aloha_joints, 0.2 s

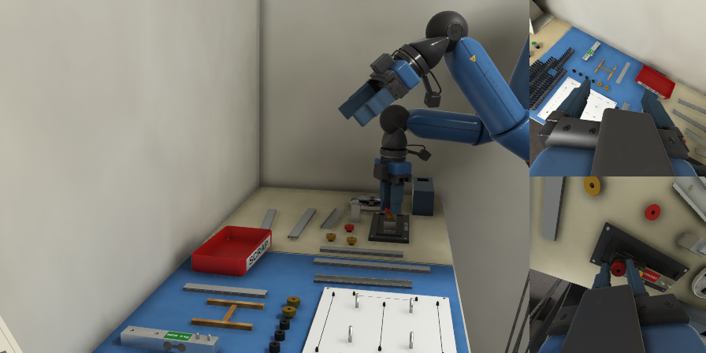R joints -28 11 87 0 -98 -16, 456 -17 77, 0 0 -100, 69 -72 0, 31. L joints 26 2 140 0 -93 0, 479 409 362, 68 33 -66, 43 -90 0, 94. Torso joints 830. Base. Camera 268 1574 497, 31 -93 -21, -95 -31 0
[0.450, 0.034, 2.438, 0.000, -1.620, -0.001, 1.00, -0.487, 0.192, 1.512, -0.002, -1.704, -0.281, 0.33, 0.830, 0.000, 0.000, 0.000]

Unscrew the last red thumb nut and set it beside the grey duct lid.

[0.450, 0.034, 2.438, 0.000, -1.621, -0.001, 1.00, -0.487, 0.193, 1.513, -0.002, -1.707, 0.181, 0.33, 0.830, 0.000, 0.000, 0.000]
